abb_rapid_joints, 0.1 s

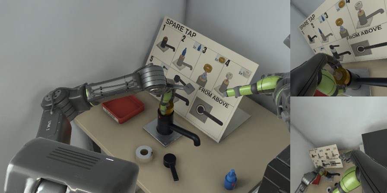R joints 104 13 -40 82 -98 91 -86, 456 64 492, -17 82 -55, 97 5 -22, 96, tips 15 -12 123, 21 106 124, 4 106 125, -13 107 122, -28 104 102. L joints 63 64 -47 105 47 -98 66, 508 413 129, 0 1 -100, -77 -64 0, 42, tips 15 -18 124, 25 -75 126, 6 -75 125, -10 -43 56, -22 -42 51. Torso joints 323. Base. Camera -17 -296 983, 39 62 -68, 84 -54 -1
T_ROB_R: MoveAbsJ [104.3,13.1,-40.1,81.9,-97.9,90.6,-86.1], vmax, fine, tool0;
T_ROB_R: g_MoveTo 96.0;
T_ROB_R: Set_thumb [14.9,-12.0,123.1];
T_ROB_R: Set_index [21.1,105.6,124.2];
T_ROB_R: Set_middle [3.9,106.3,125.3];
T_ROB_R: Set_ring [-12.5,106.7,121.6];
T_ROB_R: Set_little [-28.2,104.4,102.2];
T_ROB_L: MoveAbsJ [63.3,64.5,-47.3,105.3,47.3,-97.7,65.8], vmax, fine, tool0;
T_ROB_L: g_MoveTo 42.5;
T_ROB_L: Set_thumb [15.3,-17.7,124.4];
T_ROB_L: Set_index [24.5,-75.4,125.7];
T_ROB_L: Set_middle [6.2,-74.9,125.3];
T_ROB_L: Set_ring [-10.1,-43.1,55.8];
T_ROB_L: Set_little [-22.0,-41.7,50.8];
Set_torso [323.5];
Set_base [0.0,0.0,0.0];

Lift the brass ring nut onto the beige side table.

T_ROB_L: MoveAbsJ [64.7,64.2,-46.8,105.0,47.9,-99.2,64.9], vmax, fine, tool0;
T_ROB_L: g_MoveTo 27.5;
T_ROB_L: Set_thumb [16.2,-32.0,122.2];
T_ROB_L: Set_index [23.2,-68.2,124.5];
T_ROB_L: Set_middle [6.2,-68.0,124.0];
T_ROB_L: Set_ring [-10.2,-43.4,55.6];
T_ROB_L: Set_little [-21.4,-41.3,51.1];
Set_base [-0.2,-0.1,0.0];
